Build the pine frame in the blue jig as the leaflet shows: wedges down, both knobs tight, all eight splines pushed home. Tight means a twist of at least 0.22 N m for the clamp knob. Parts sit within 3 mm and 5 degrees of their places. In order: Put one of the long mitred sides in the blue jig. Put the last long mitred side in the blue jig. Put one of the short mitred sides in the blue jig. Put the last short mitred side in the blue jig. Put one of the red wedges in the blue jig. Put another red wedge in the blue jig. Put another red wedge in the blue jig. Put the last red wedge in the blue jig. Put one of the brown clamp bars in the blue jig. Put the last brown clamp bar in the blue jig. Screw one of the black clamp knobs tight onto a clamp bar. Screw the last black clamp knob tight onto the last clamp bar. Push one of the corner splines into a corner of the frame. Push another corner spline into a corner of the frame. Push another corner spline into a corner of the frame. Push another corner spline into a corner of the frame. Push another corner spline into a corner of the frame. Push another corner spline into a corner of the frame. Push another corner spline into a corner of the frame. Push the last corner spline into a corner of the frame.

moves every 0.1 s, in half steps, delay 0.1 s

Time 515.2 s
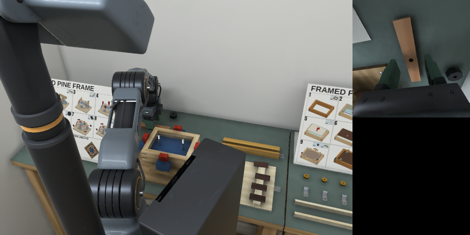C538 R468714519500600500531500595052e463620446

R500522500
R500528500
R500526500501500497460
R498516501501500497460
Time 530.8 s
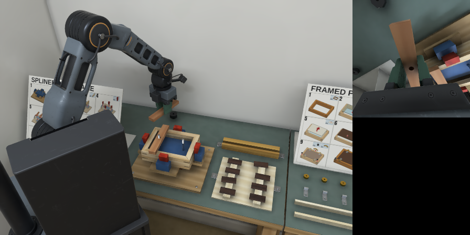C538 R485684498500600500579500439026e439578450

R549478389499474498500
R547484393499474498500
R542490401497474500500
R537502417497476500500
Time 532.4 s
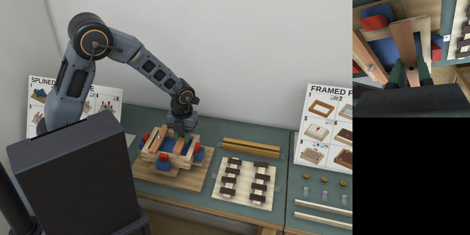C538 R499688462500600499595500468026e446577439

R500528500500500500511
R500518500
R500506500
hold
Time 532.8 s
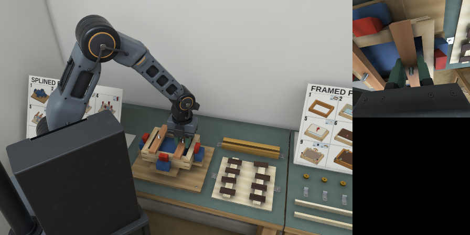C538 R500693462500600499595500468032e449579440

hold
hold
R500486500
R500472500
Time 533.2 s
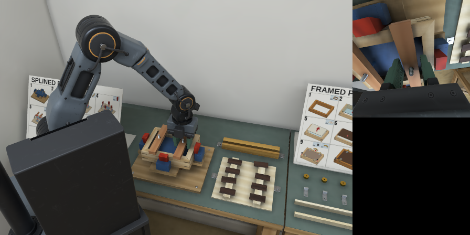C538 R500692462500600499595500468037e448578439

R498458501500498500500
R499450506500492500530
R497444520500480500500
R495448538500466500500
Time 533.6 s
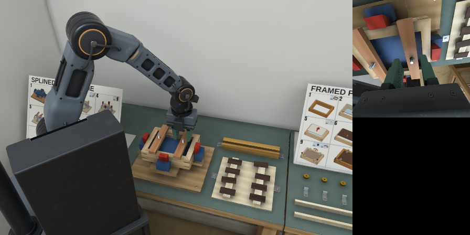C538 R499682463500600499597500475042e442575437

R492468567500448500500
R489492591500432500500
R485514606501424502500
R484526612501422502500
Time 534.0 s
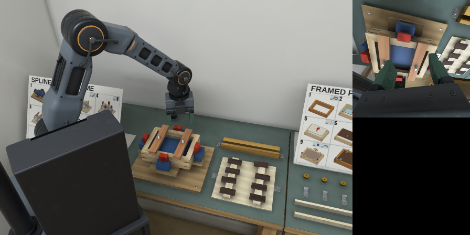C538 R497678481500600499598500520067e442576444

R484536615500422500500
R485542616500422500500
R484544615503422500500
R484544615503424500500
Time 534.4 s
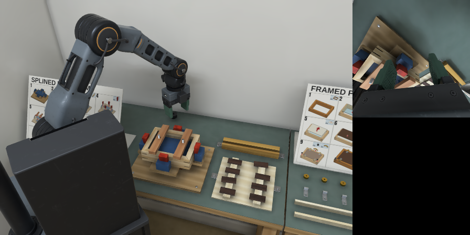C538 R494687506500600499571501571067e446585458

R485548609503426500500
R488554600502430499500
R491556580502442499500
R492556562501454502500
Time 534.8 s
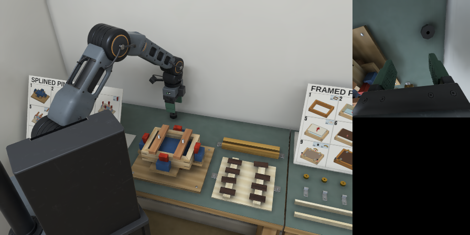C538 R491697526500600499528501596067e449598472

R494560543501464502500
R496562532502472499500
R498552518502482499500
R499536508502490499500
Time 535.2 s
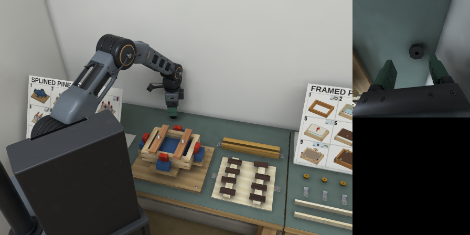C538 R490710534500600499506501600067e451608479

R500518503
hold
hold
R499514498
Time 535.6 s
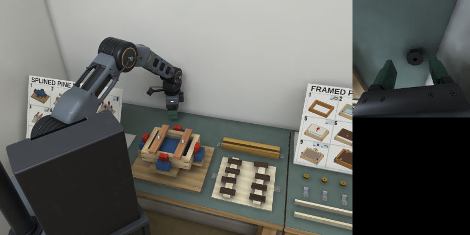C538 R490712534500600500505500600067e451610480

R499526498
R499532498
R497528500501498502460
R497520500501498502460
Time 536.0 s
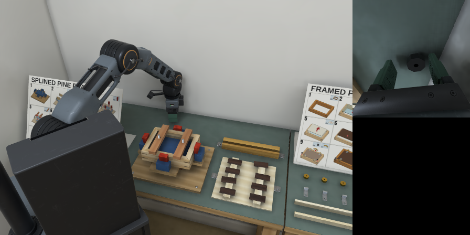C538 R490718534500600500504500600067e452613481

R500506500500500500460
hold
R499500498500500500460
R500500500500500500460
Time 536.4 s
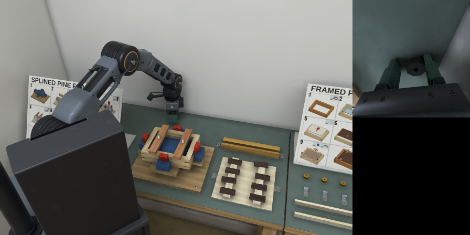C538 R490719534500600500504500600041e452614481

R500500500500500500460
hold
R500498500
R500488500
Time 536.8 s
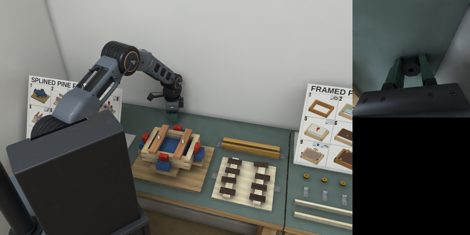C538 R490719534500600500504500600033e452614481

R499472498
R498446494500498500500
R497422485
R496406466500496500500
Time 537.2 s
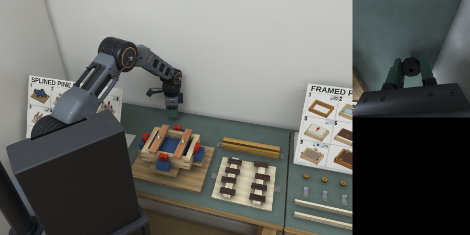C538 R489708532500600500503500600033e450606478

R491402445500492500500
R487412423498490501500
R484430408498488501500
R482450395498486501500
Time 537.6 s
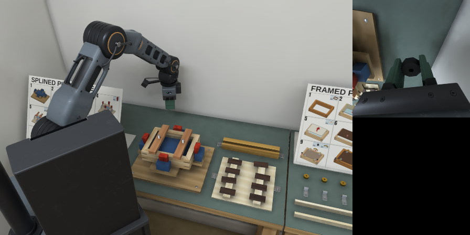C538 R487690518500600501496499600033e444588465

R480464386498486501500
R480474382497486500500
R480480382497484500500
R480486386498484501500
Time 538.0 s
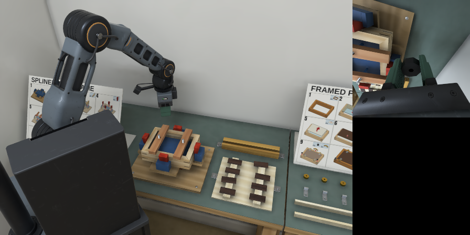C538 R482683493500600500485500599033e437576449

R481490391498486501500
R484494406498488501500
R487500423500490500500
R492508447500492500500
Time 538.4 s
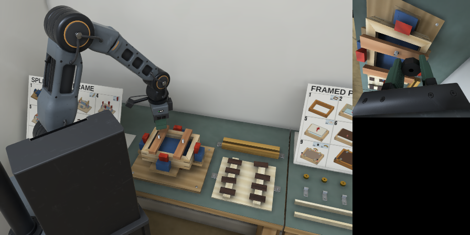C538 R478682473499600500477499597033e431571438

R496510466
R498508484497498500500
hold
hold
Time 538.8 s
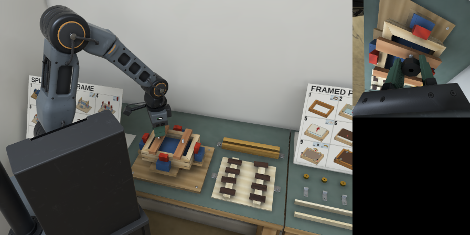C538 R478683469500600499474500597033e431571437

hold
R500508500
R499518498
R499522498
R500520500501506502500
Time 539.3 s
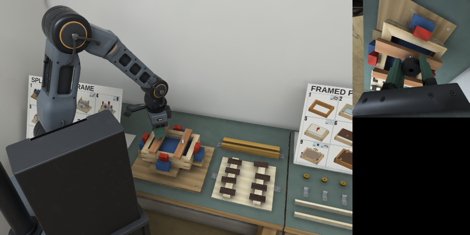C538 R478686469500600499474501597033e433571438

R500512500502532499500
R500504500500564500500
R499504498500590500500
R499504498500608500500
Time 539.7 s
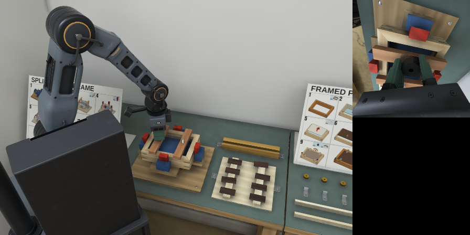C538 R478687469500600500506500600033e433572438

R499504498500614500500
R499504498500616500500
R499504498500616500500
R499504498500616500500
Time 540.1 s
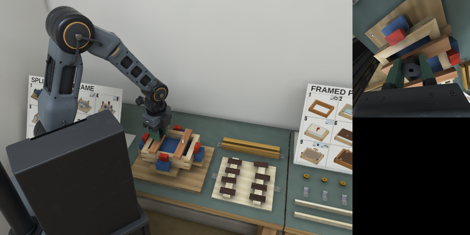C538 R478687469500600500577500564033e433572438

R499504498500616500500
R497504500500616500500
R497504500500616500500
R497504500500614500500
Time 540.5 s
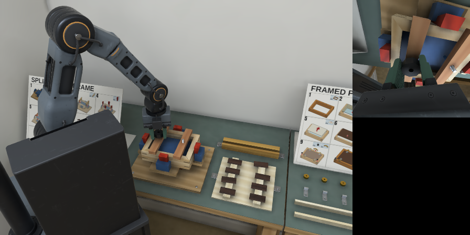C538 R478687469500600500599500485033e433572438

R497504500500614500500
R497502500500616500500
R497502500500616500500
R497502500500616500500
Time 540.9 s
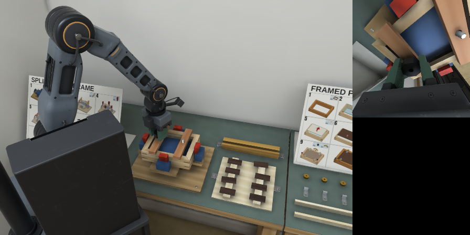C538 R477687469500600500555500416033e433572438

R498502501500616500500
R498502501500616500500
R498502501500616500500
R498502501500616500500
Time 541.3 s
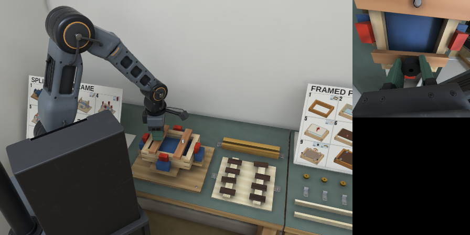C538 R477687469500600500474500403033e433572438

R498502501500616500500
R498502501500614500500
R498502501500614500500
R498502501500616500500
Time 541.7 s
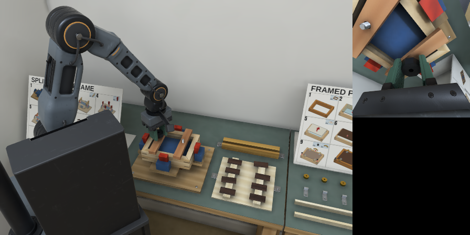C538 R477687469500600499411500454033e433572439

R500500500500616500500
R500500500500614500500
R500500500500606500500
R500500500500592500510
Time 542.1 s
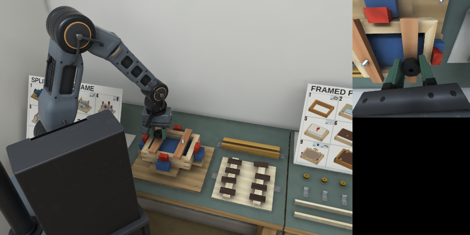C538 R478687469500600500406500535033e434572439

R500500500500556500500
hold
hold
R500500500500500500500
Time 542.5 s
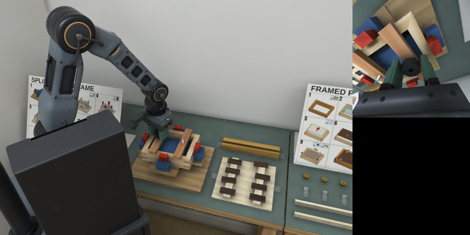C538 R478687469500600500423500564043e434572439

hold
hold
R498500501500466500500
R498500501500428500500
R498498501500402500500
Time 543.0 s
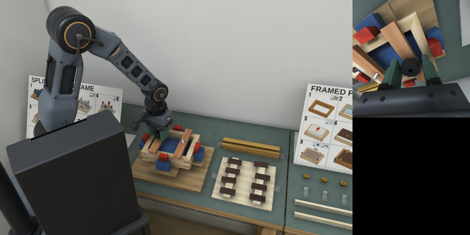C538 R477688469500600500410500543043e434572439

R500498500500390500500
R500500500500382500500
R500500500500380500500
R497500500500380500500
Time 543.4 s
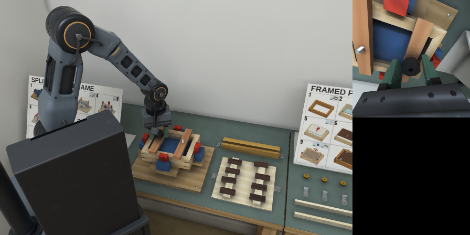C538 R477687469500600499408500461043e433572439

R497500500500380500500
R499500498498380501500
R502500499498380501500
R502500499500382500500
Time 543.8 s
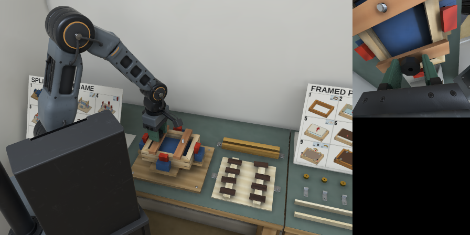C538 R477687469500600499471499404043e433572439

R499500498500382500500
R499500498500380500500
R500500500500380500500
R502500499500380500500
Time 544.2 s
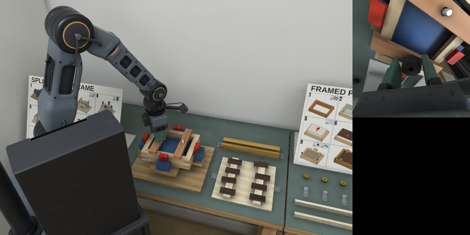C538 R477687469501600499555499416043e433571438

R502500499500380500500
R502500499500380500500
R502500499498380501500
R500500500498382501500
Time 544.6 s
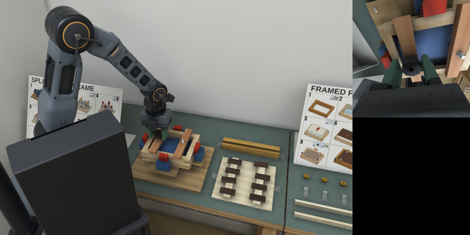C538 R477687468500600500599500490043e433571438

R501500502500382500500
R501500502500380500500
R503500500500380500500
R501500502500380500500
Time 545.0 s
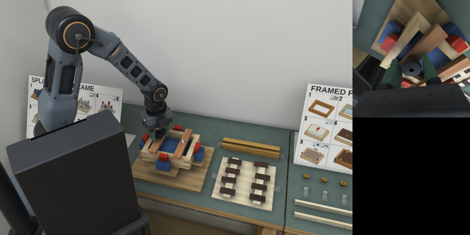C538 R478687469500600500572500570043e433572438

R500500500500382500500
R500500500500390500500
R500500500501406502460
R501500502500442500460
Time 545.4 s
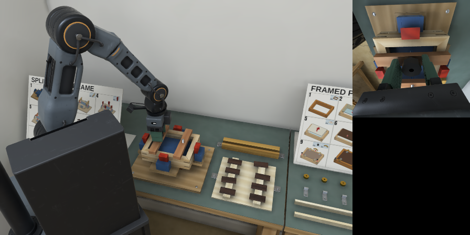C538 R478687469499600500500500600043e434572438

R500500500500478500460
R500500500500496500462
hold
hold
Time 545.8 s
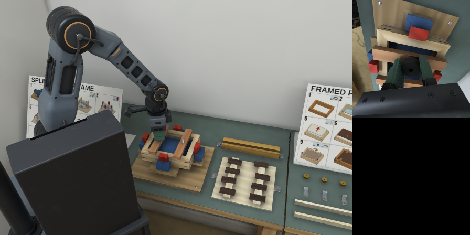C538 R478687469500600500490500600033e434572438

R500500500500508500500
R500500500500536500500
R499500498500568500500
R499500498500594500500
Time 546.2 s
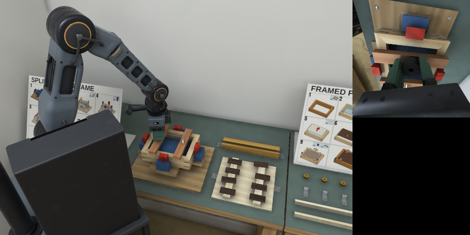C538 R478687469500600500516500599033e434572438

R499500498500610500500
R499500498500618500500
R499500498500620500500
R497500500500620500500
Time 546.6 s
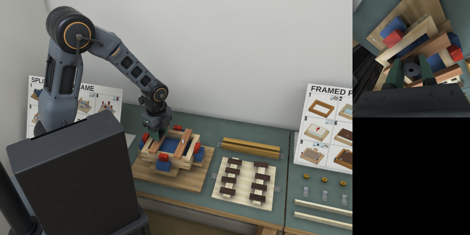C538 R478688468500600500584500554033e433572438

R497500500500620500500
R497500500500620500500
R497500500500620500500
R497500500500620500500
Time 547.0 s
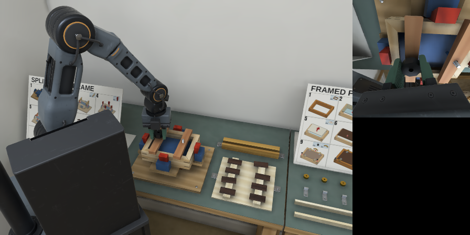C538 R477688468500600500595500469033e433572438

R497500500500620500500
R498500501500620500500
R498500501500620500500
R498500501500620500500
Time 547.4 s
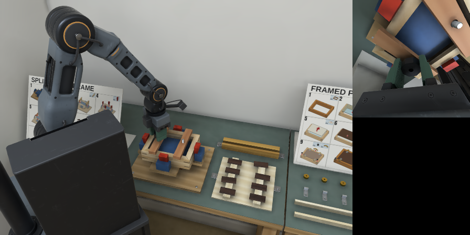C538 R477688469500600500537500407033e433572438

R498500501500620500500
R498500501500620500500
R498500501500620500500
R498500501500618500500
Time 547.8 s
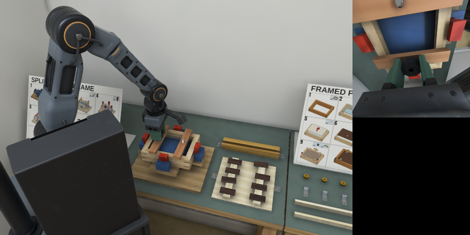C538 R477688469500600499452500412033e433572439

R500500500500618500500
R500500500500620500500
R500500500500620500500
R500500500500620500500
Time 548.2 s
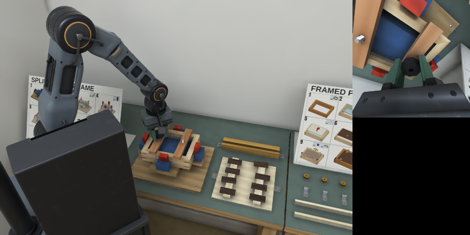C538 R477688469500600499402500481033e434572439

R500500500500618500500
R500500500500610500500
R500500500500596500510
R500500500500558500500
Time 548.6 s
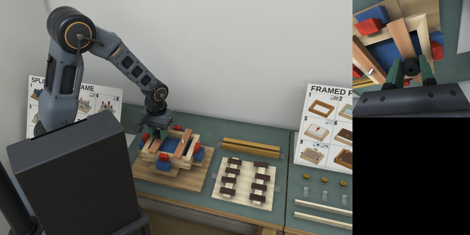C538 R478688469500600500418500557033e434572439

R500500500500522500500
hold
hold
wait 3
R498500501500466500500
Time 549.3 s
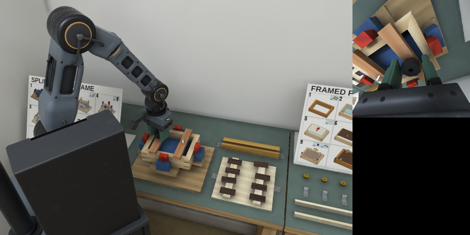C538 R478688469500600500423500564043e434572439

R498500501500428500500
R498500501500402500500
R500500500500390500500
R499500498500382500500
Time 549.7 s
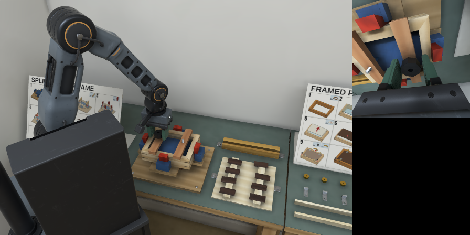C538 R477688469500600499401500515043e434572439

R497500500500380500500
R497500500500380500500
R500500500500380500500
R502498499498380501500
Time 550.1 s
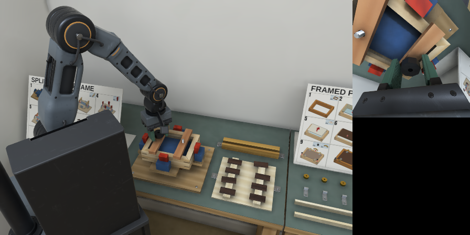C538 R477688469500600499425500434043e433572439

R499498498498380501500
R499500498500382500500
R499500498501382502500
R502500499500380500500
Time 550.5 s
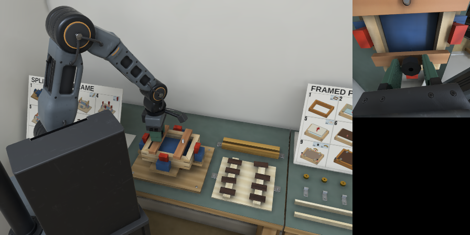C538 R477688469500600499503499400043e433572438

R502500499500380500500
R502500499500380500500
R502500499500380500500
R500500500500380500500
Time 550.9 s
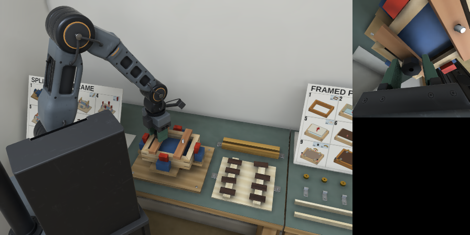C538 R477688468500600500579500439043e433572438

R500500500500380500500
R502500499500380500500
R503500500500382500500
R501500502500382500500
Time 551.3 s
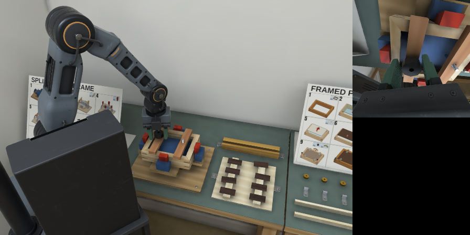C538 R478688468500600500597500522043e433572438

R501500502500380500500
R500500500500380500500
R500500500500382500500
R501500502500390500500
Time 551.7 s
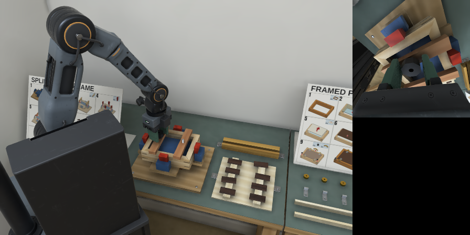C538 R478688469500600500545500589043e434572438

R501500502500406500460
R500500500500442500460
R500500500500478500460
hold
